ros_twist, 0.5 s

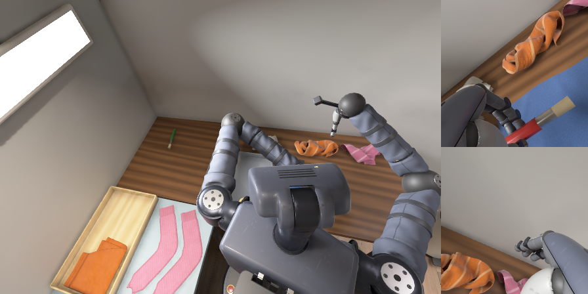R 600 -36 274, 0 0 -100, 100 0 0, 96, tips 15 -12 123, 21 106 124, 4 106 125, -13 107 122, -28 104 102. L 430 41 72, 0 0 -100, -96 -27 -1, 11, tips 15 -33 124, 23 -59 125, 7 -59 125, -10 -42 56, -22 -42 51. Base. Camera -122 11 972, 49 38 -78, 46 -88 -14

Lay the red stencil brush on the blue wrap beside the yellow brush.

right_twist: {linear: {x: 0.000, y: 0.000, z: 0.000}, angular: {x: 0.00, y: 0.00, z: 0.00}}
right_gripper: {position: 0.096}
right_thumb: {thumb_x: 0.000, thumb_y: 0.000, thumb_z: 0.000}
right_index: {index_x: 0.000, index_y: 0.000, index_z: 0.000}
right_middle: {middle_x: 0.000, middle_y: 0.000, middle_z: 0.000}
right_ring: {ring_x: 0.000, ring_y: 0.000, ring_z: 0.000}
right_little: {little_x: 0.000, little_y: 0.000, little_z: 0.000}
left_twist: {linear: {x: -0.008, y: -0.066, z: -0.034}, angular: {x: 0.01, y: 0.01, z: -0.06}}
left_gripper: {position: 0.000}
left_thumb: {thumb_x: 0.000, thumb_y: 0.000, thumb_z: 0.000}
left_index: {index_x: 0.000, index_y: 0.000, index_z: 0.000}
left_middle: {middle_x: 0.000, middle_y: 0.000, middle_z: 0.000}
left_ring: {ring_x: 0.000, ring_y: 0.000, ring_z: 0.000}
left_little: {little_x: 0.000, little_y: 0.000, little_z: 0.000}
cmd_vel: {linear: {x: 0.000, y: 0.000}, angular: {z: 0.000}}
